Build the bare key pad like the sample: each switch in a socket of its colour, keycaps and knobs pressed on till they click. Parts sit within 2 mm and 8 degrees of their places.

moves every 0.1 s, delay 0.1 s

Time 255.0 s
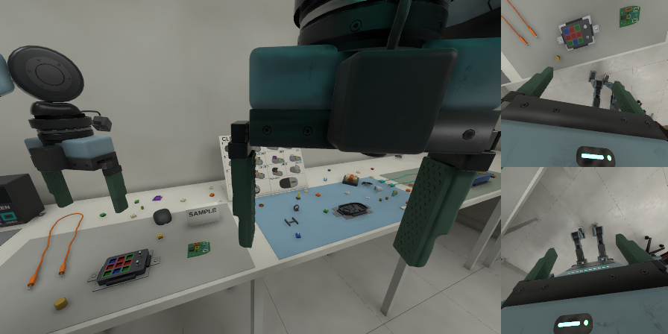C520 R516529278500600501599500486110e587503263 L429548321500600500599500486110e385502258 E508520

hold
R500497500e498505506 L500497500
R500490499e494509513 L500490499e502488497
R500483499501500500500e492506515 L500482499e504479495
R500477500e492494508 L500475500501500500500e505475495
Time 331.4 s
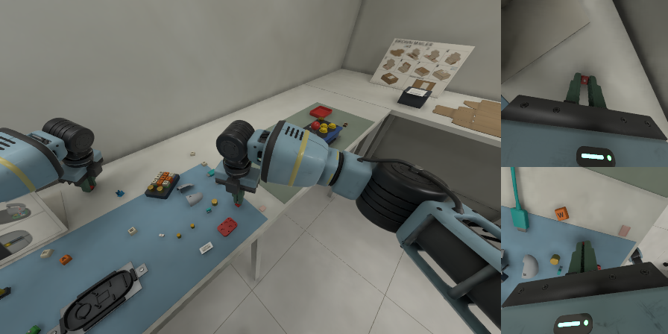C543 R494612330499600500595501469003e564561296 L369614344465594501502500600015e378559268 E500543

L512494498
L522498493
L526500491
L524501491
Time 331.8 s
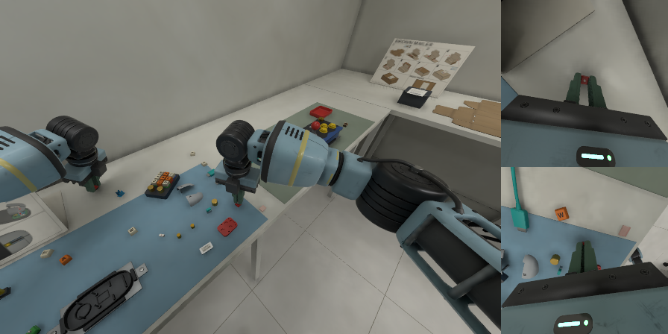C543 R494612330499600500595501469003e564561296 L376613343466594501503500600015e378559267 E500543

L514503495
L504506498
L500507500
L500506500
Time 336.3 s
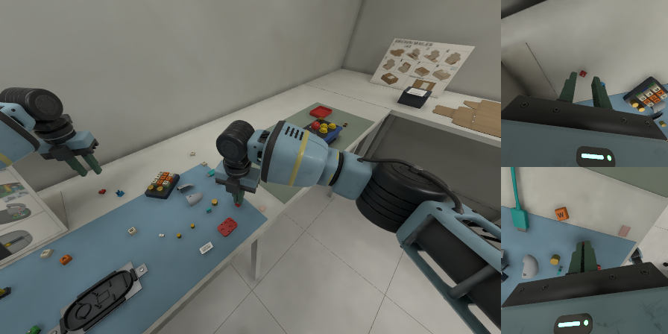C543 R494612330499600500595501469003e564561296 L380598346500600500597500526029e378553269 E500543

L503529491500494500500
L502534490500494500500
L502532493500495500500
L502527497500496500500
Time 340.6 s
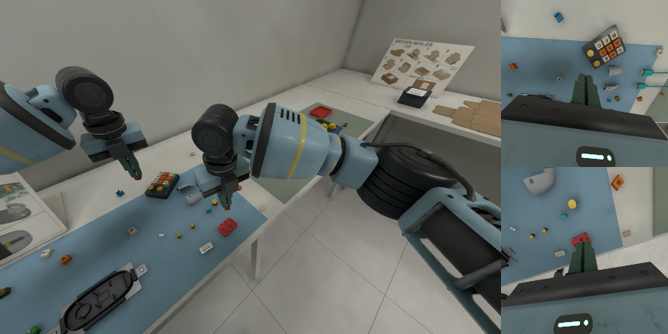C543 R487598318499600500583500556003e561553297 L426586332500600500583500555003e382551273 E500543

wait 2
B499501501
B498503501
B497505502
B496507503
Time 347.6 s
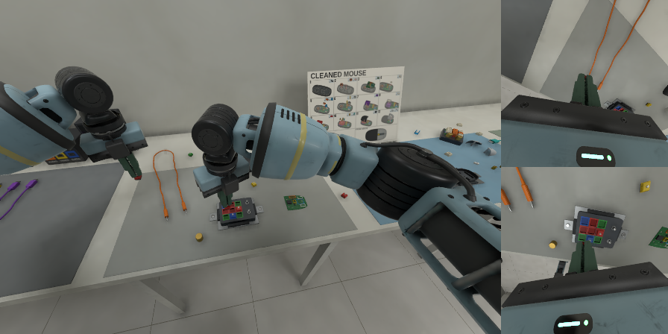C543 R487598318499600500583500555003e561553297 L426586332500600500583500555003e382551273 E500543

hold
R503507506
R506513512
R506516512
R504515509
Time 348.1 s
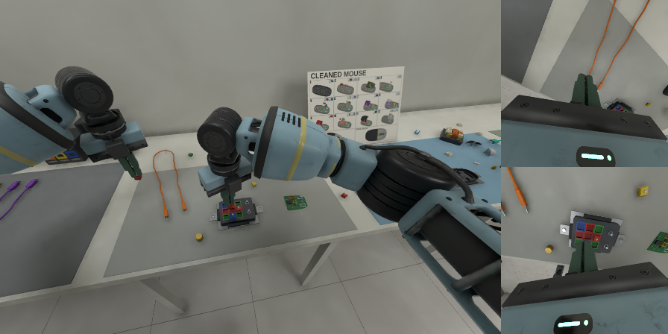C543 R488601321499600500583500555003e562554297 L426586332500600500583500555003e382551273 E500543

R502513505
R501510501
R500506499
R500502500
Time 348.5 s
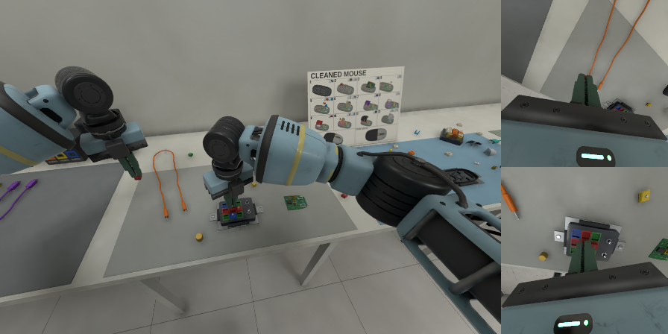C543 R489607323500600500583500555003e562557297 L426586332500600500583500555003e382551273 E500543

R500500500
hold
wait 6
R500500500499500501500
hold
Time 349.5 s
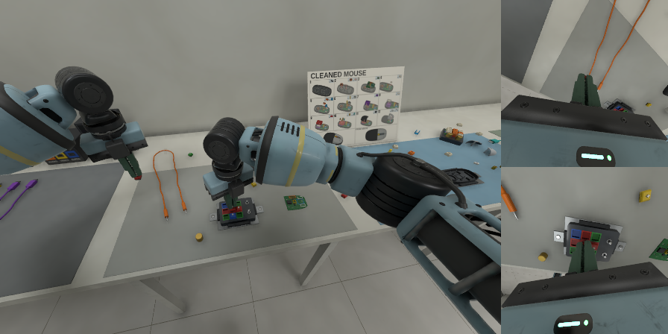C543 R489607323499600500583500555003e562558297 L426586332500600500583500555003e382551273 E500543

R500502500
R499504500
hold
R500502500
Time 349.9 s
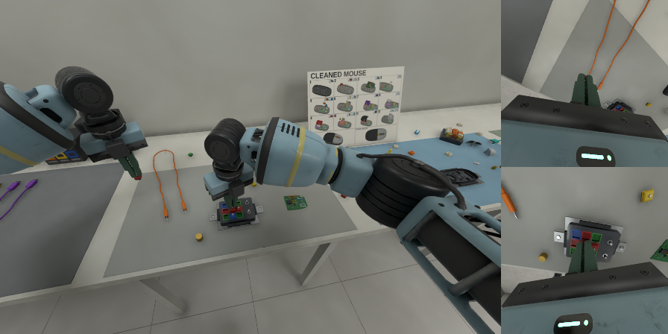C543 R489608323499600499583502555003e563558297 L426586332500600500583500555003e382551273 E500543

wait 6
R501500500
R501498500
R500498500
R499499499499500500500
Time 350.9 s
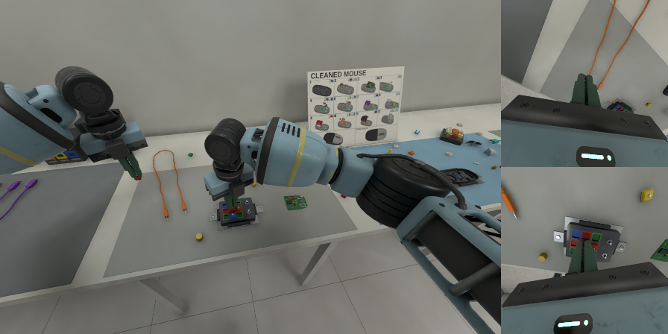C543 R489608323499600499583502555003e563558297 L426586332500600500583500555003e382551273 E500543

R500502499
R500504500
R500503500
hold
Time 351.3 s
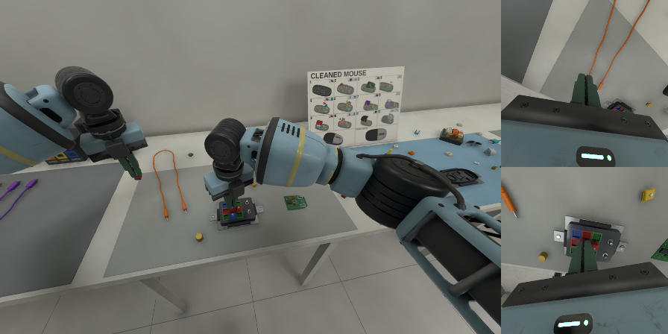C543 R489608322499600498583502555003e563559297 L426586332500600500583500555003e382551273 E500543

hold
hold
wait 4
R500500500
R500498500
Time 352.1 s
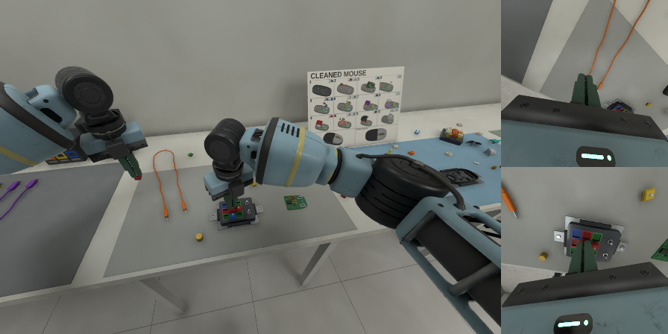C543 R489608323499600498583502555003e562559297 L426586332500600500583500555003e382551273 E500543

R500498501500500501500
hold
R500502500
R500504500
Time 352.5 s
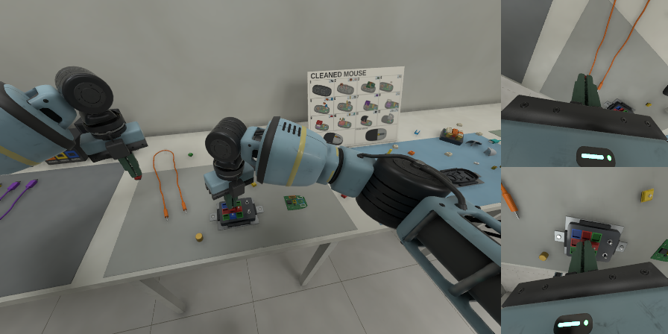C543 R489607323498600498583503555003e563558297 L426586332500600500583500555003e382551273 E500543

hold
R500501500
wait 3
R500502500
R500504500
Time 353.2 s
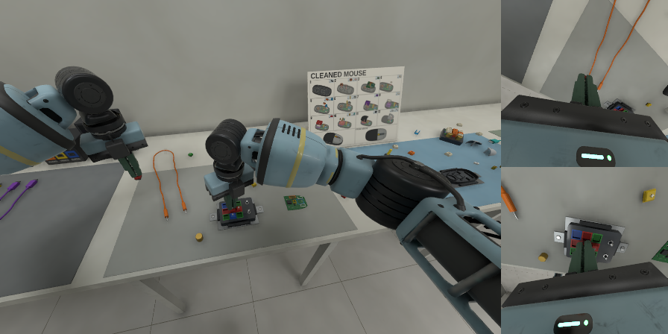C543 R489608323498600498583503555003e563559296 L426586332500600500583500555003e382551273 E500543

hold
hold
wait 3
R501501500500500500510
R501501500500500500506
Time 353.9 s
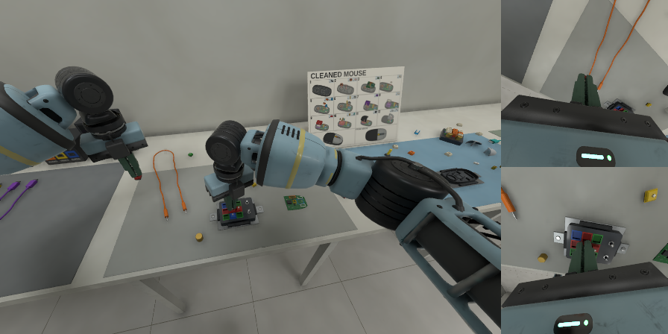C543 R489609323498600498583503555003e563559296 L426586332500600500583500555003e382551273 E500543

R500501500
hold
R502494501 L507501499e501498501
R508483502 L519504496e504495504
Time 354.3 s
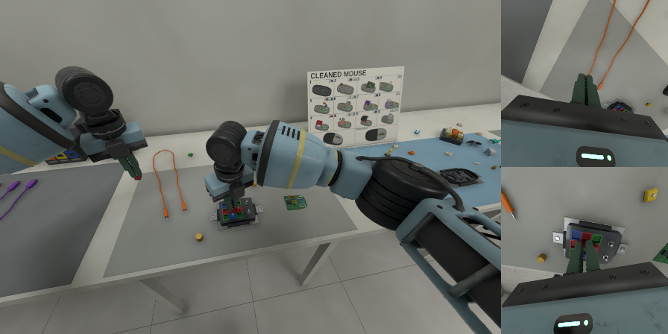C543 R489609323498600498583503555007e563560296 L426586332500600500583500555003e382551273 E500543

R520476504500502500523 L533507494e510495510
R533475507500506500500e529486501 L544509492
R544482510500509500500e539490498 L551512490
R552491512500510500500e544495495 L555512490
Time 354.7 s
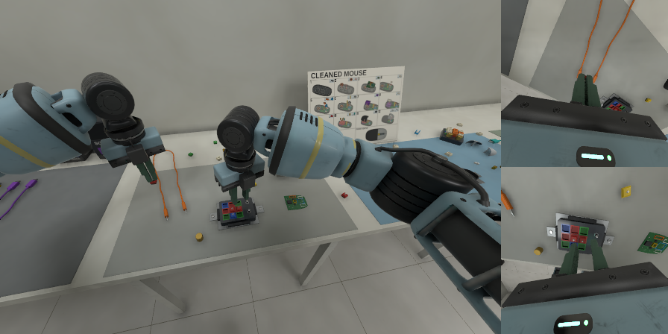C543 R495602324498600499584503553024e571555297 L437588330499600500583500555003e386550277 E500543

R556500512499510499500 L557514489
R557500512500510499500 L558512489
R557501512500510499500 L555512490
R557501512500510500500 L548511491
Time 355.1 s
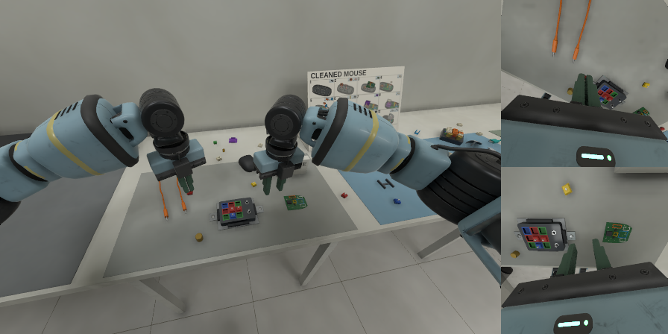C543 R518598329498600499592502540030e590554294 L461593326499600500583501555003e400554286 E500543

R557500512500510500500e537498484 L538509492
R557500513500510499500e533495484 L529506494
R556500513500510499500e530496483 L518504497
R556501513500510499500e528498482 L508502499
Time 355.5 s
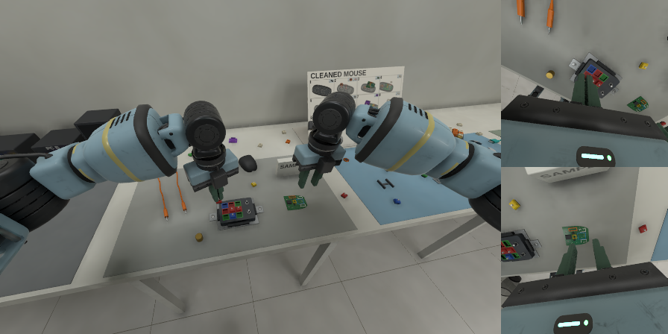C543 R546599335498600499597502524030e606554287 L482598322499600500583501555003e412556291 E500543

R552501511501510499500e524498484
R547501510501510499500e519497487
R538500508500509499500
R528499506500507500500
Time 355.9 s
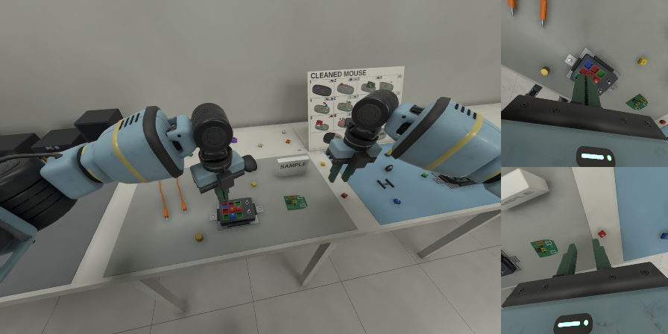C543 R569599340499600500600501508030e617553280 L484598322500600500583500555003e414557292 E500543

R518500504500505500500
hold
hold
R500500500
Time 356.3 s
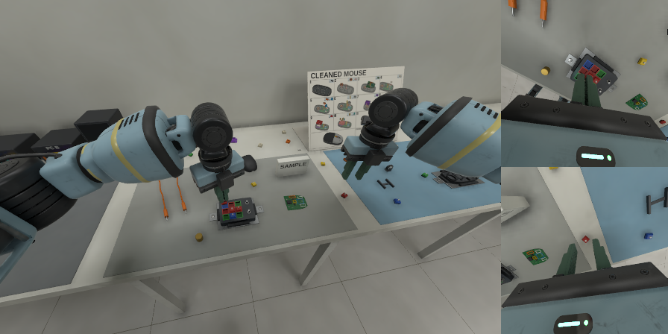C543 R578599342499600500600501501030e620553277 L484598322500600500583500555003e414557292 E500543

hold
hold
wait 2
R500503498500515500500 L500512499
R501505496500530500500 L501522497
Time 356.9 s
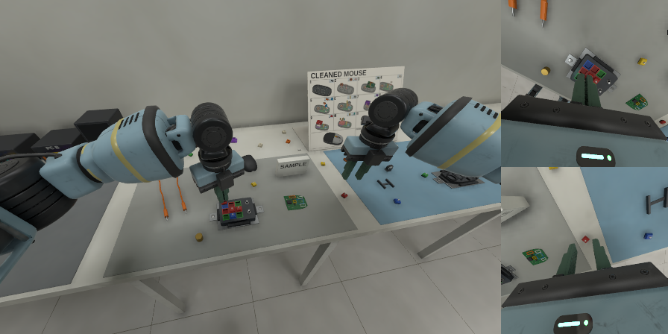C543 R578599342499600500600501498030e620553277 L484599322500600500583500555003e414557292 E500543

R501508495499535500500 L501521497
R501510496499535500500 L501513499
R500512496499535500500e503504496 L500506500
R500514496499536500500
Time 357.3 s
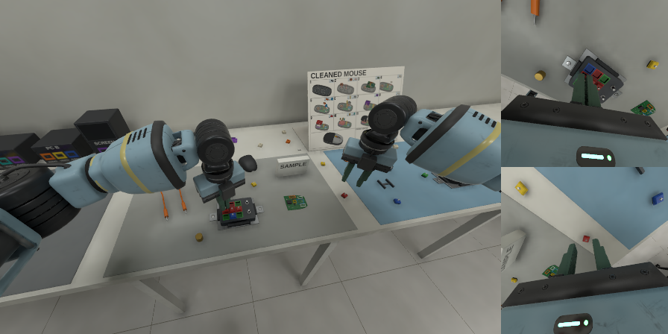C543 R578603340500600500585500448030e621555276 L484607321500600500583500555003e414561291 E500543

R501515497499536500500
R501516497500535500500
R501517498500535500500
R500518498499533500500 L500500500
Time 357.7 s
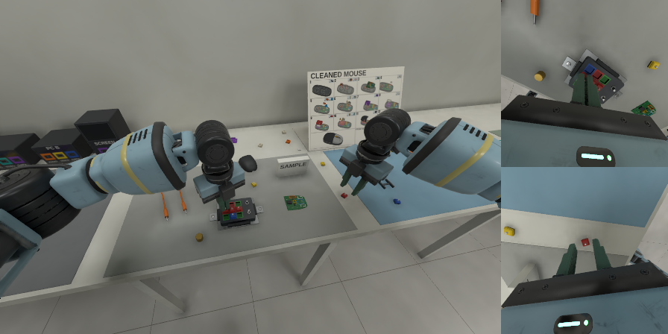C543 R579610339500600500546500411030e622558275 L484607321500600500583500555003e414561291 E500543

R500519499500520500500
R500518500500507500500e500504499
R500511500
hold
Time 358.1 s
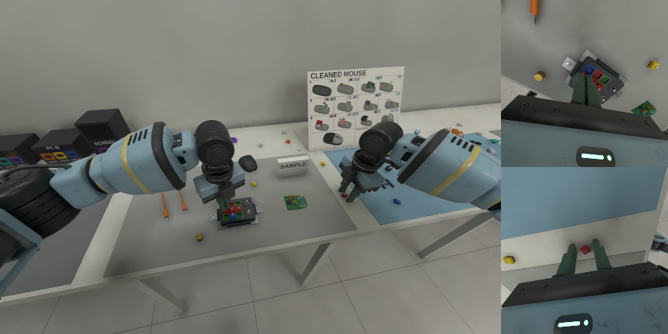C543 R579616339500600500523500403030e622562274 L484607321500600500583500555003e414561291 E500543

hold
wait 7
L500501501501500500500
L500502501
L500504501
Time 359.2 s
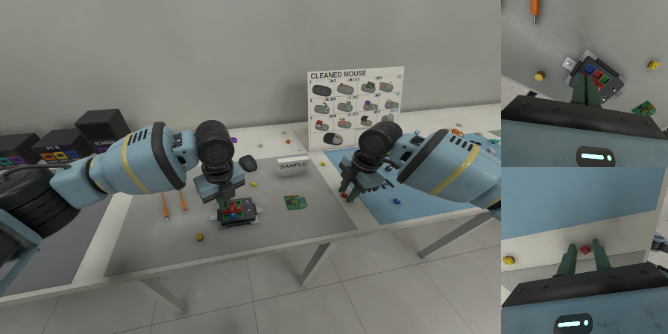C543 R579616339500600500523500403030e622561274 L484607321500600501583500555003e414561291 E500543

hold
hold
hold
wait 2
R499497500500500501494 L500503500
